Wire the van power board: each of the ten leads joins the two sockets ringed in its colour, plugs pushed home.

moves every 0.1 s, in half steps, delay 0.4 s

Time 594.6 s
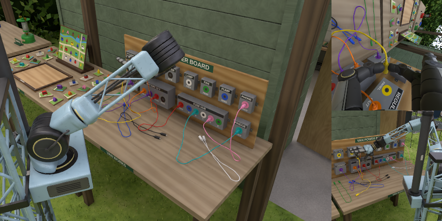C533 R454683631454554571460416537006t500482658i530604673m500512660r470594677e501591479

R513498515t500511493i500499500m500481488r500496502e492498515
Rt500512494i500499500m500481489r500501500e497498506
Ri500497502r500504498
R500500500i500496502r500504498
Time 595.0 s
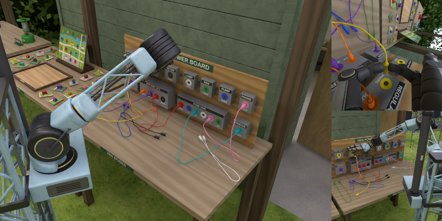C533 R462682640452553570460416536006t500482658i530605673m500512660r470592677e499592488

hold
R501498501i500499500r500502499
R506496503501498499500i500499500e494496505
R510496505e491494511
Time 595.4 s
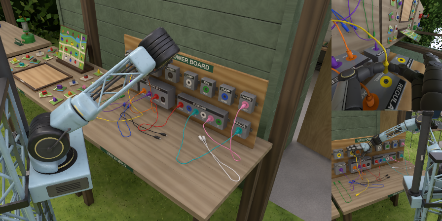C533 R463682642452553570460416536006t500482658i530602673m500512661r470591678e498592490

R510496505500496500500i500497501r500501500e490492512
R508496506e490492512
R511496506501498499500i500497501e490492512
R510496505501498499500t500513492m500478486e490494509
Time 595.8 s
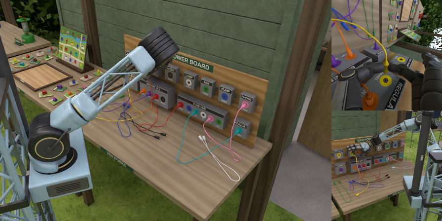C533 R464682642452553570459416535006t500482658i530599675m500512661r470593677e498592491

R510494505t500516491m500475484e488494511
R510494505500496500500t500518489m500472480e490494512
R510494508t500520487m500469477e489494515
R510498508501498499500t500522485m500466473e489494515
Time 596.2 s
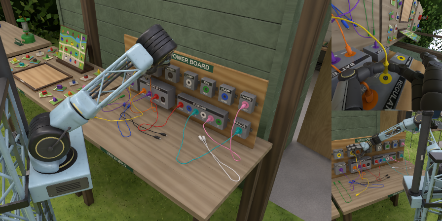C533 R466681644451552570459416534006t500482658i530596676m500512661r470594677e496590493

R508498509t500524484m500464471e488496516
R507500510e488496516
R504502510e486496518
R504502510e486496518
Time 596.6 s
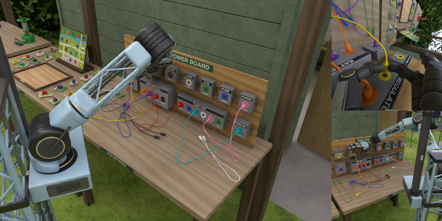C533 R468681645449552569458415533006t500482658i530595676m500512661r470594677e494589495

R504500510e486496518
R508498512e491500517
R511498512e495502513
R515498513
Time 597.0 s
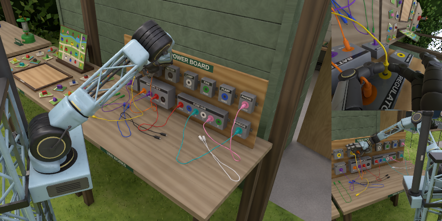C533 R469681647450552569458415533006t500483658i530595676m500512661r470594677e491588498

R513498515
R515496516
R513496515
R516496518
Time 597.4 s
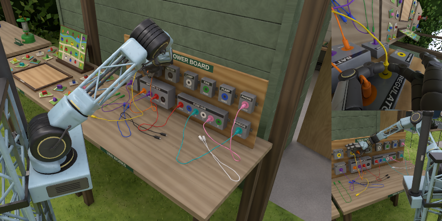C533 R469681648449552569458415533005t500483658i530595676m500511661r470594677e490588500

R501500501500500500500
hold
hold
hold
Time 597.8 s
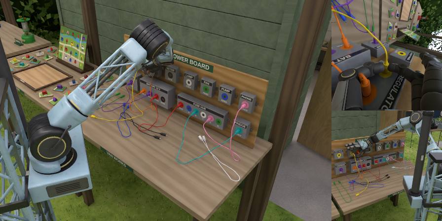C533 R470681649449552569458415533005t500483658i530595676m500511661r470594677e489588502

hold
hold
R503498500501496499500
hold
hold
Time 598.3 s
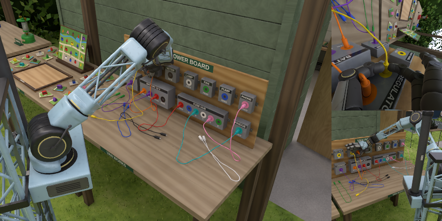C533 R470681649450552569459415534005t500483658i530595676m500511661r470594677e489588501

hold
R504498502t500518488i500508496m500473480r500508496
Rt500506495i500517491m500491492r500517491
Rt500498499i500522487m500505499r500528482
Rt500497499i500520487m500508499
R500498500t500497500i500514489m500508500
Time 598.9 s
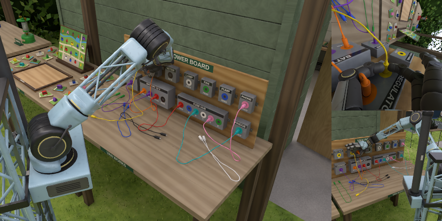C533 R470681649449552569458415533005t500483658i530595676m500511661r470594677e489588501

R485498484t500497500i500509493r500506495
R471498462m500501500
R456488434m500499500e502466446
R452478414t500497501m500501500e498452429
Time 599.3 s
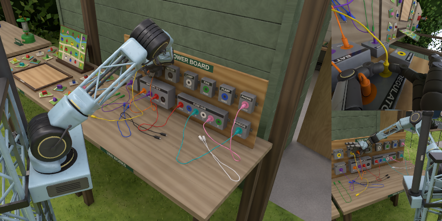C533 R470681649449552569458415533011t500481657i530616664m500515660r470619662e489588501

R455466400497494497500t500495500m500504500e484438423
R455464400495486494500t500496500e466434433
R442490418491466487500e453446484
R425524441488448478500e446466539
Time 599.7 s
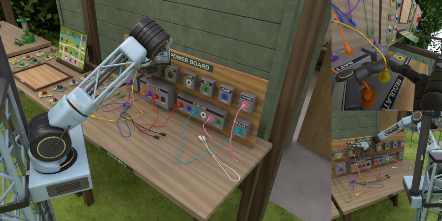C533 R465680642449552569458415532018t500478657i530624657m500519660r470625657e489584495

R421546467486436472500e448486574
R429552478487434468500e454502586
R440548484491440470500
R447542489496448474500
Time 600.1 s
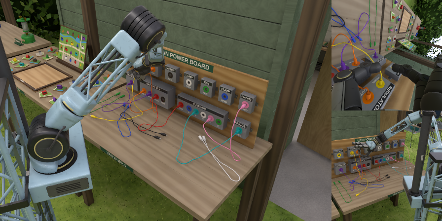C533 R454675621445556562450419529025t500474657i530624657m500523660r470625657e484572483

R450538489497454476500e450500561
R454536488500458479500e435490559
R457532491502460479500e422484557
R459530491504460480500e417482554
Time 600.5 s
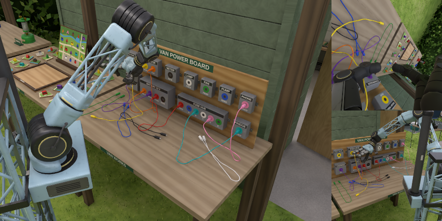C533 R439685615438572531426433507026t500474657i530624657m500523660r470625657e475571498

R458532490505460479500e417484549
R458532490508460479500e416484541
R457532488509460481500e413486538
R454534488509460481500e413486536
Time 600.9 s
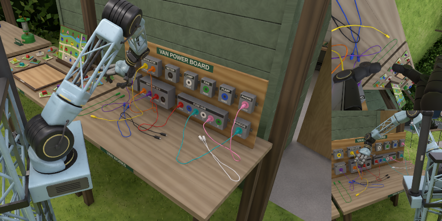C533 R429693613444582512418446481026t500474657i530624657m500523660r470625657e463569510

R452538489512456481500e412488531
R450540486515452481500e411490527
R445550485519446480500e412494526
R441560486525440480500e415496526
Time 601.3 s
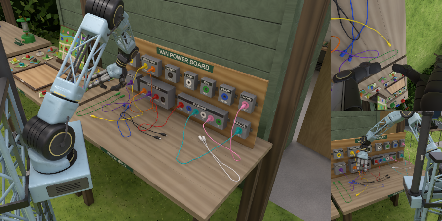C533 R420700610453588501421459454026t500474657i530624657m500523660r470625657e445566519

R444576486523446484500e422508530
R452588486519456488500e432520538
R466586490512474492500e443530541
R480574496507488496500e454532539
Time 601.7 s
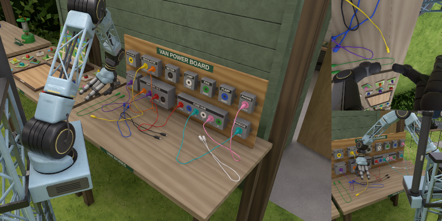C533 R410710608466594497439476425026t500474657i530624657m500523660r470625657e428565525

R492556497e465528532
R499540499e472522526
R499522499e482512513
hold
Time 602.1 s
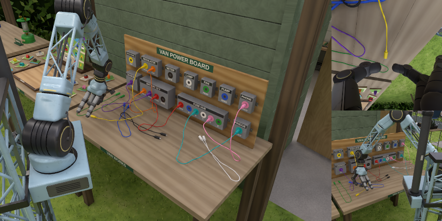C533 R400727606475597501465492407026t500474657i530624657m500523660r470624657e414569533

hold
hold
R494510503500506500500e484506506
R487522504500510500500e472514514
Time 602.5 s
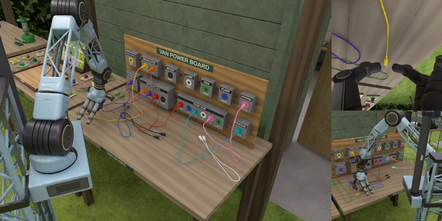C533 R399737605475597502467493406026t500474657i530624657m500523660r470624657e408574539

R484530504500510500500e476520519
R486532502500510500500e489520518
R491530502
R494526500
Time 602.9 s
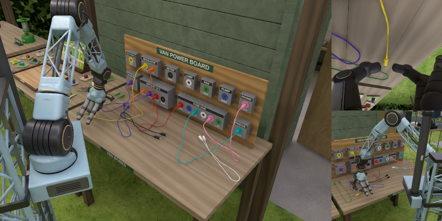C533 R398737605475597502465493406026t500474657i530624657m500523660r470625657e406574539

R500518500
R501512499
hold
Rt500500501
